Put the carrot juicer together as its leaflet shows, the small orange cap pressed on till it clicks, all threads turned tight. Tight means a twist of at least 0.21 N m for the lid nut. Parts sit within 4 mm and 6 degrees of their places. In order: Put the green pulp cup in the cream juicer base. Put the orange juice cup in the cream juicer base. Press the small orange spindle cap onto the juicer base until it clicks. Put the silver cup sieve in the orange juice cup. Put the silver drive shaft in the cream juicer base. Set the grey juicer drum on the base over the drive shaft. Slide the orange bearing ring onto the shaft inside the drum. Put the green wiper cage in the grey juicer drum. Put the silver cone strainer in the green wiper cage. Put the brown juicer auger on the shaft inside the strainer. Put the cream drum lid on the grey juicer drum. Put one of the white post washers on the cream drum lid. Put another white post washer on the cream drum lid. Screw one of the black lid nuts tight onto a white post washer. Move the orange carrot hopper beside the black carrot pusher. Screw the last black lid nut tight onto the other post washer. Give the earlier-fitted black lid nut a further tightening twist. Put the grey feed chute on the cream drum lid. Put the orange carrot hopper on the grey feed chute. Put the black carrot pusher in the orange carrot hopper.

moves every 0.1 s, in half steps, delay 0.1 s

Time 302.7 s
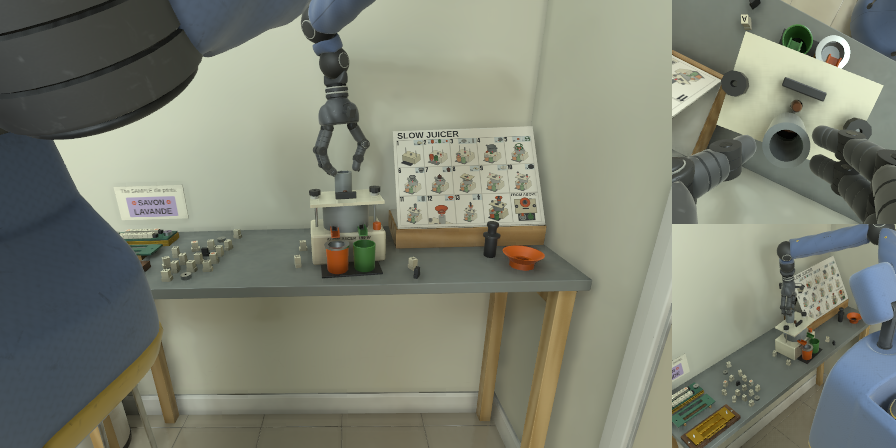C520 R502543495505600497407504463052t500462677i515536678m485537678e543427403

R573492461506500484500t500513500m500488500
R592524456508500483500t500513500i500487500m500487500e546504456
R590536455508500483500t500503499i500497499m500497499e546510458
R586542457508500483500t500508497i500494498m500494498e544516461
R583544457508500483500t500502499i500498499m500498499e544522464
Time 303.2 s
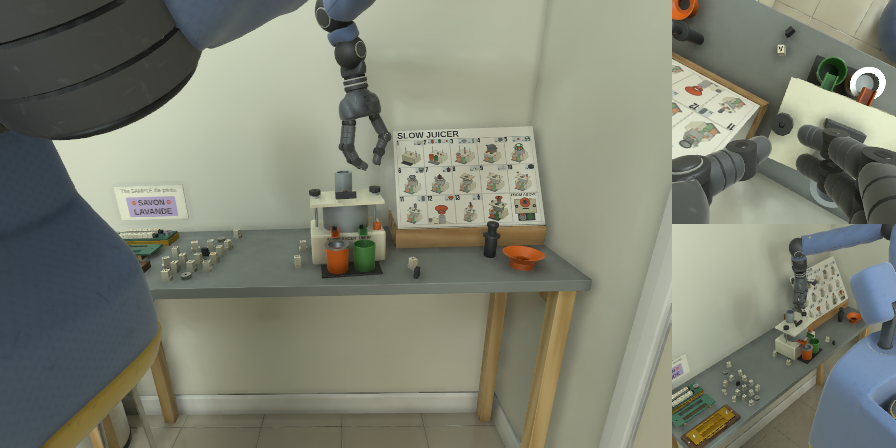C520 R521541487517598503409517463022t500477677i515522678m485522678e552423392

R580546457508498483500t500507498i500494499m500494499e542524466
R579550458508498483500t500510497i500492498m500492498e541528467
R579554458508500483500t500512496i500491497m500491497e538532470
R580554457508500483500t500497502i500502501m500502501e538534470
R580552460508500483500t500492504e543542468
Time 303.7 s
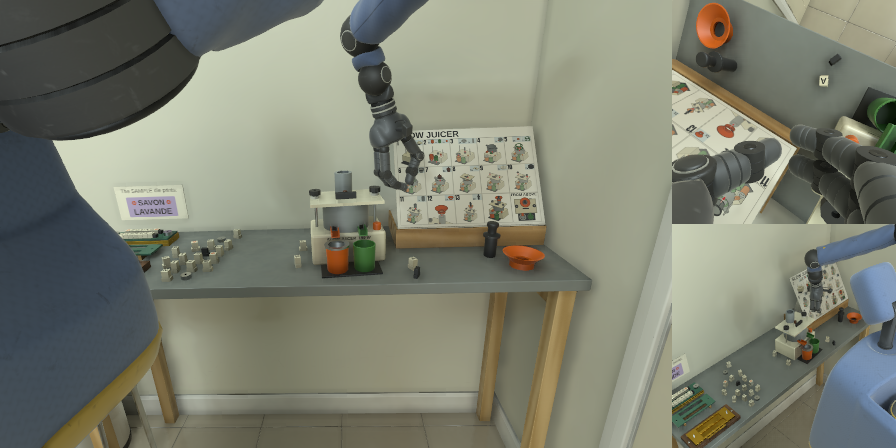C520 R544555477531594510413533464003t500488673i515513676m485514675e563428382

R579552458508500483500i500506503m500505503e554564462
R579554458508500483500e553568459
R579554458508500483500e548558457
R579554458508500483500e549572455
R579552461508500483500e550578451
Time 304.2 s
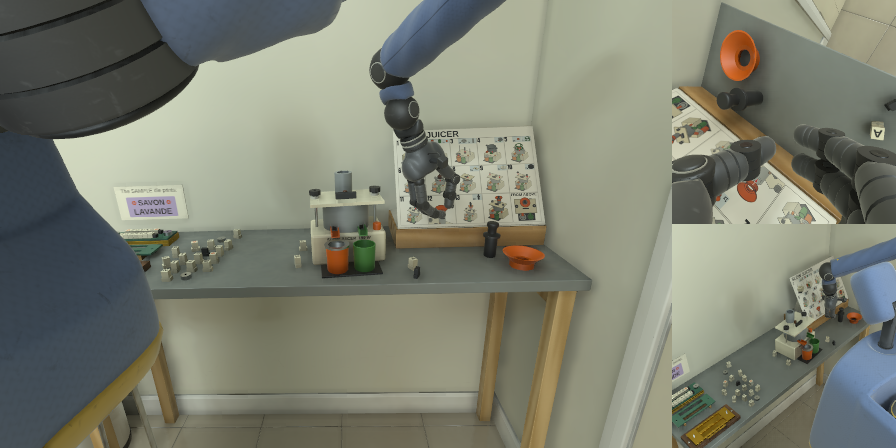C520 R566570467545588516419548467015t500481677i515518678m485519678e575441372

R580554460508500483500e550588445
R580554460508498483500e546582441
R578554460509498484500e543582436
R573550461509500484500e538582435
R558540469507500487500e530574444
